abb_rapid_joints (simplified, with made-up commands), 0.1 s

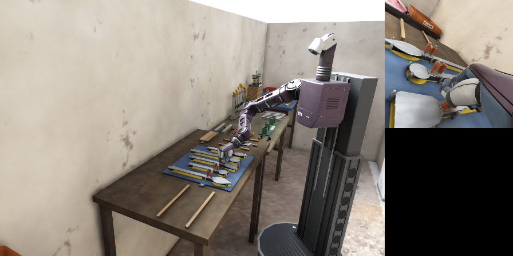R joints 50 42 -85 107 -1 -50 85, 513 -59 854, 29 19 -94, 93 18 33, 0, tips 29 54 86, 17 36 53, 4 34 53, -8 32 49, -19 32 46. Torso joints 704. Base. Camera 922 1104 1462, -19 -93 -32, -98 20 1
MoveAbsJ [49.8,41.6,-85.3,107.2,-1.3,-50.5,84.9], v10, fine, tool0;
g_MoveTo 0.0;
Set_thumb [28.8,54.5,85.7];
Set_index [17.4,35.6,53.0];
Set_middle [4.3,34.2,52.7];
Set_ring [-8.2,32.1,49.0];
Set_little [-18.5,31.6,45.8];
Set_torso [704.2];
Set_base [0.0,0.0,0.0];

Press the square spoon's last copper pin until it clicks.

MoveAbsJ [48.9,40.8,-85.6,105.0,-1.4,-48.8,85.5], v100, fine, tool0;
Set_thumb [28.9,54.8,85.6];
Set_index [17.5,35.5,53.0];
Set_middle [5.4,33.3,53.8];
Set_ring [-9.2,31.2,49.1];
Set_little [-18.2,30.9,46.2];
Set_torso [703.0];
Set_base [0.1,0.0,0.0];
